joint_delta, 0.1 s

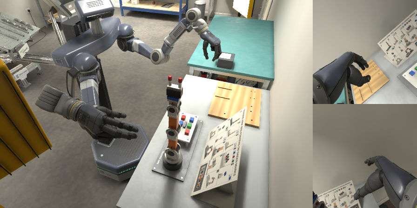R joints 55 89 12 55 48 -88 20, 533 -581 532, 71 49 -51, 68 -66 32, 96, tips 15 -12 123, 24 105 124, 6 106 125, -10 40 67, -21 39 60. L joints -19 93 23 55 -19 -101 -13, 662 98 407, 9 -8 -99, -97 21 -11, 23, tips 15 -28 125, 24 -66 126, 7 -66 126, -10 -40 66, -21 -39 59. Torso joints 503. Base. Camera 776 -921 972, -30 68 -67, 93 37 -3

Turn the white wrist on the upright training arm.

R463508611454402464475500t500500500r500500500l500499500 L499498500503500500499501t500500500i500500500m500500500r500500500l501500500 T502 B500500500
